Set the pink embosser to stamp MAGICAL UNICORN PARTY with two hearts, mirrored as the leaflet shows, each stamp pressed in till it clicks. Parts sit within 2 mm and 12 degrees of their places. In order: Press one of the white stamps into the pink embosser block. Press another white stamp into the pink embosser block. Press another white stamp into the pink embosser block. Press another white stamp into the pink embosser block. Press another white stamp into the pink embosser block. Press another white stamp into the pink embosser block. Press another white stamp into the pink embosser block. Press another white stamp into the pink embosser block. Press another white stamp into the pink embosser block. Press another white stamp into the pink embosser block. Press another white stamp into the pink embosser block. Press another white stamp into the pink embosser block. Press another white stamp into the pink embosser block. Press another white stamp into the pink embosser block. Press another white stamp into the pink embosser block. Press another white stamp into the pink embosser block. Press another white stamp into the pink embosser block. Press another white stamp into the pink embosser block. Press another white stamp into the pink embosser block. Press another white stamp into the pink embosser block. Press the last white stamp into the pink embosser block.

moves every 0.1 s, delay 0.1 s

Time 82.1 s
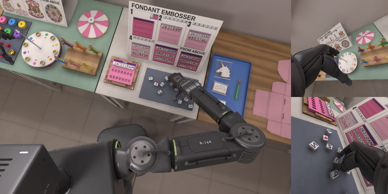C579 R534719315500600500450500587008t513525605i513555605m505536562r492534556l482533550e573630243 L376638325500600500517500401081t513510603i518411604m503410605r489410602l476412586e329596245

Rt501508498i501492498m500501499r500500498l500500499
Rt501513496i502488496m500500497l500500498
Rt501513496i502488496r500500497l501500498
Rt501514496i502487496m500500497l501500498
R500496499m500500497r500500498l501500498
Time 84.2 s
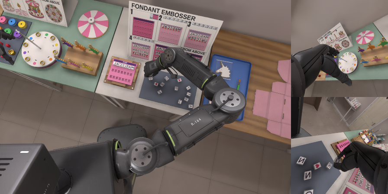C579 R502705323500600500405500470007t512527605i513554605m505537553r491535547l482535543e561633276 L376638325500600500517500401081t513510603i518411604m503410605r489410602l476412586e329597245

R459501509500451500500
R459503509500451500500e446501556
R459504509500451500500e439490554
R461506508500454500500e434483550
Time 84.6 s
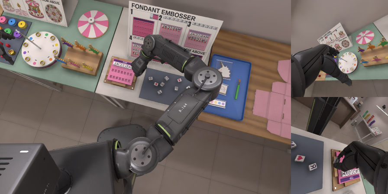C579 R490706326500600500430500428007t512527605i513554605m505537553r491535547l482535543e550635289 L376638325500600500517500401081t513510603i518411604m503410605r489410602l476412586e329597245

R466508507501459499500e437485541
R475511505501469499500e448492529
R484514503501480500500
R493512501501490500500
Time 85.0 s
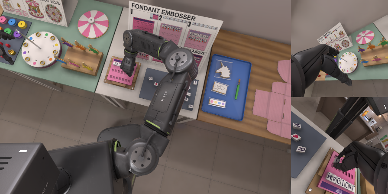C579 R479709328500600500468500405007t512527605i513554605m505537553r491535547l482535543e530630304 L376638325500600500517500401081t513510603i518411604m503410605r489410602l476412586e329597245

R498509500
R500505499
R500502499
hold
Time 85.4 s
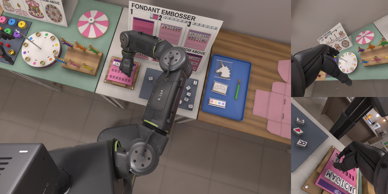C579 R478712328500600500474500403007t512527605i513554605m505537553r491535547l482535543e525631305 L376638325500600500517500401081t513510603i518411604m503410605r489410602l476412586e329597245

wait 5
R501499499
R502500499
hold
hold
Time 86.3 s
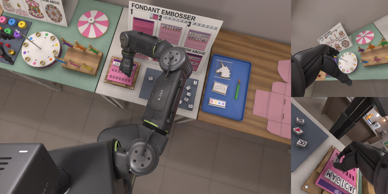C579 R478712328500600500474500404007t512527605i513554605m505537553r491535547l482535543e525632305 L376638325500600500517500401081t513510603i518411604m503410605r489410602l476412586e329597245

hold
R500499499
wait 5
R500502499
R500505499499500500500
R500507499
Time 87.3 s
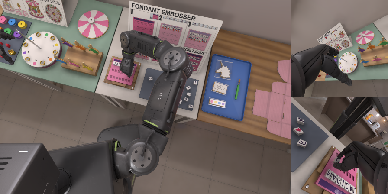C579 R478712328500600500474500404007t512527605i513554605m505537553r491535547l482535543e525632305 L376638325500600500517500401081t513510603i518411604m503410605r489410602l476412586e329597245

R500508499
R500508499
R500508498
R500506498
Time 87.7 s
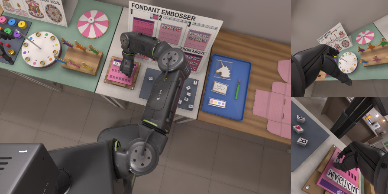C579 R478715328500600499474499404007t512527605i513554605m505537553r491535547l482535543e524634306 L376638325500600500517500401081t513510603i518411604m503410605r489410602l476412586e329597245

R501505499
hold
hold
hold
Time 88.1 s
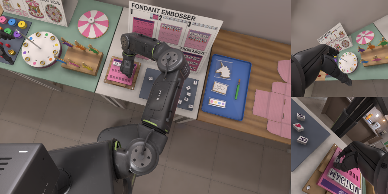C579 R478717328500600499474500404007t512527605i513554605m505537553r491535547l482535543e524635306 L376638325500600500517500401081t513510603i518411604m503410605r489410602l476412586e329597245

Rt501510497i501490498r500501500
R500500499t500504499i500497499
R500499499t500499500i500501500r500499500
R500498499t500499500i500501500r500499500
R500496498t500498500i500502500
R502492498t500498500i500502500
R507485496500502500500t500498500e509489497
R516479493500504500500i501500500e519485493
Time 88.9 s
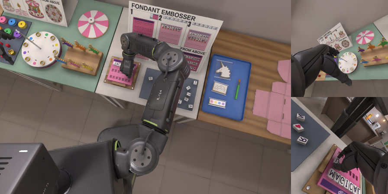C579 R478715328500600499474499404011t512524605i513557605m505537553r491535547l482535543e525633305 L376638325500600500517500401081t513510603i518411604m503410605r489410602l476412586e329597245

R532479488500509500500t500498500i500499500m500499504r500500503l500500502e535484484
R548483483500514500500m500500505r500499503l500499502e548486475
R559489480500517500500m500500505r500499506l501498505e555490466
R563495478500518500500i500501500m500500502l500499503e554495461
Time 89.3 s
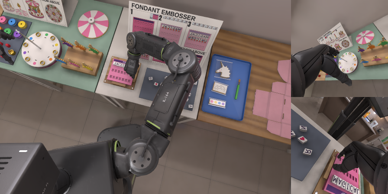C579 R486709326500600500466500406012t512522605i513557605m505537556r491535549l482535544e535629301 L376638325500600500517500401081t513510603i518411604m503410605r489410602l476412586e329597245

R563499478499519500500m500500502e550499458
R562503478499519500500m500500502r500500502l500500501e545500457
R558509479499517500500m500501503r500500502l500500501e536503460
R551515481500515500500m500500502e527504468
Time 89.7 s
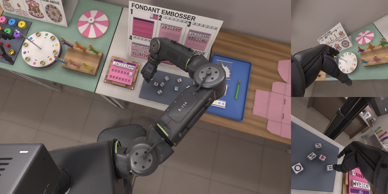C579 R507708319500600500446500416013t512522605i513558605m506537559r491534554l481533547e552628287 L376638325500600500517500401081t513510603i518411604m503410605r489410602l476412586e329596245

R534515487500510499500i500499500m500500502l500500501e515505480
R518512493l501500501
R505507497m500500501l501500501
hold
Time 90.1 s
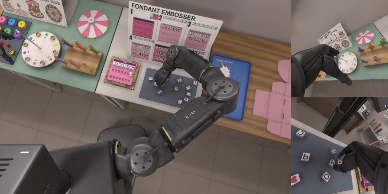C579 R521713314500600500435500424013t512522605i513557605m506537561r491534555l482533549e560629279 L376638325500600500517500401081t513510603i518411604m503410605r489410602l476412586e329597245

R499500499500500500500l500500501
hold
R500499499
hold
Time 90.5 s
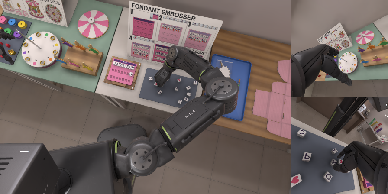C579 R521714314500600500435500424013t512522605i513557605m506537562r491534555l482533549e560629279 L376638325500600500517500401081t513510603i518411604m503410605r489410602l476412586e329597245

R500502499
R499507499
R499510499
R499512499
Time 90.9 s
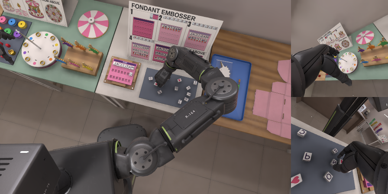C579 R521715314500600500435500424013t512522605i513557605m506537562r491534555l482533550e559630279 L376638325500600500517500401081t513510603i518411604m503410605r489410602l476412586e329597245

R500510499
R500507499
R500504499
hold
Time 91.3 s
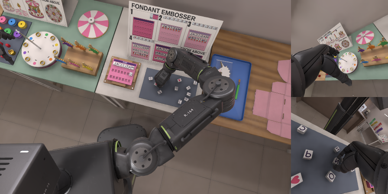C579 R521718314500600500435500424013t512522605i513557605m506537562r491534555l482533550e558631280 L376638325500600500517500401081t513510603i518411604m503410605r489410602l476412586e329597245

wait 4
R499499499
hold
hold
Rt501506500i500495500
hold
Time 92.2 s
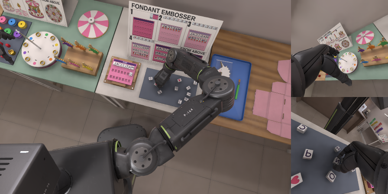C579 R521719314500600500435500424013t512522605i513557605m506537562r491534555l482533550e558631281 L376638325500600500517500401081t513510603i518411604m503410605r489410602l476412586e329597245

Ri500495500
Rt500503499i500497499
Rt500508498i501492498m500500499r500500499l501500499
Rt501513496i502488496m500500497r500500497l501500498
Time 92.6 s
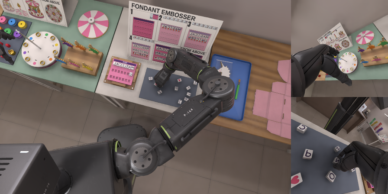C579 R521719314500600500435500424009t513525605i513554606m506537562r491534555l482533550e558631281 L376638325500600500517500401081t513510603i518411604m503410605r489410602l476412586e329597245

R499498499t501514495i502487495
R499495499t501515495i502486495m500500497l500500498
R499490499m500500497r500500498l500500498
R500484499500499500500r500500498
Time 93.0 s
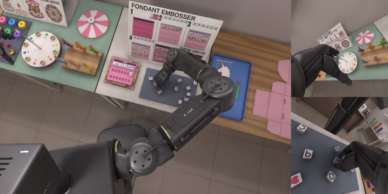C579 R520719314500600500435500424007t512526604i513553605m506537559r492534553l482533548e558631280 L376638325500600500517500401081t513510603i518411604m503410605r489410602l476412586e329597245

R491478501500497500500m500500497r500500498l500500498
R476471506500493500500
R460471512500489500500m500500498r500500498l500501498e483490524
R448476516500486500500m500500498r500501498e471490534
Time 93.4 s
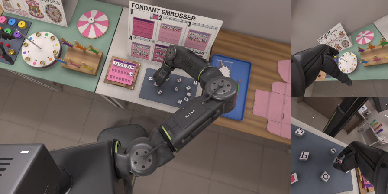C579 R518712315500600500437500422007t512526604i513553605m506537556r492533551l482533545e559629280 L376638325500600500517500401081t513510603i518411604m503410605r489410602l476412586e329597245

R442484519500485500500e462493541
R439490519500484500500e455497543
R439495519500484500500t502514496m500501499r500501499l500501499e450501542
R439499518500484500500e446503539
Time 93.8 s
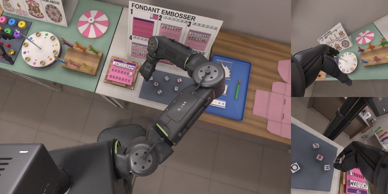C579 R500706321500600500451500413007t512526604i513553605m506537554r492534549l482534544e548627292 L376638325500600500517500401081t513510603i518411604m503410605r489410602l476412586e329596245

R441503517500485501500e444506535
R446507516501486501500
R457511512501489501500r500501499
R472514508501492500500
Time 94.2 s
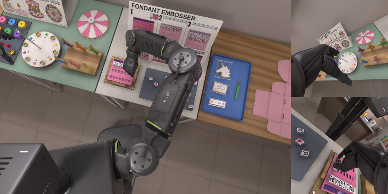C579 R481707327500600499468499405007t513526604i513553605m506538553r492535548l482535543e530628304 L376638325500600500517500401081t513510603i518411604m503410605r489410602l476412586e329597245

R486514504
R495510501
R499506500
hold
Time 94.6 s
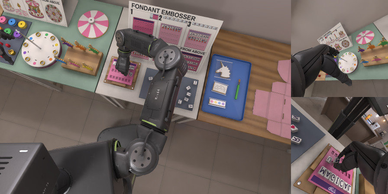C579 R473711330501600499474500403007t513526604i513553605m506538553r492536547l482535543e521632307 L376638325500600500517500401081t513510603i518411604m503410605r489410602l476412586e329597245

hold
hold
hold
hold
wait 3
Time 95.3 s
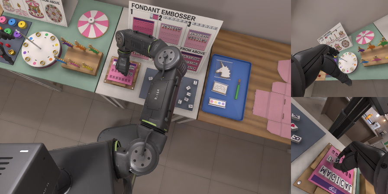C579 R473712330500600500474500403007t513526604i513553605m506538553r492536547l482535543e521632307 L376638325500600500517500401081t513510603i518411604m503410605r489410602l476412586e329597245

R501500498
hold
hold
R501499499
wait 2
R501502499500500501500
R501505499
R501507498
R501508499
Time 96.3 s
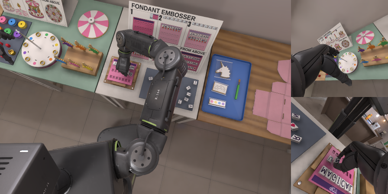C579 R473713329500600500474500403007t513526604i513553605m506538553r492536547l482535543e521633307 L376638325500600500517500401081t513510603i518411604m503410605r489410602l476412586e329597245

R500508499
R500508499
R500507499
R500505499
